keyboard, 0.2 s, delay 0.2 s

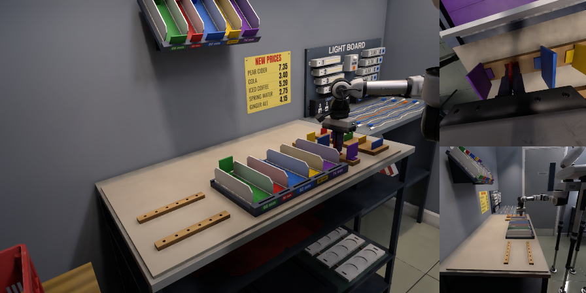R 405 432 1013, 0 100 -1, -54 1 84, 4. Base. Camera 484, -3 36 93, 100 9 0

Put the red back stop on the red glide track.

> a7 r31 s2 x4
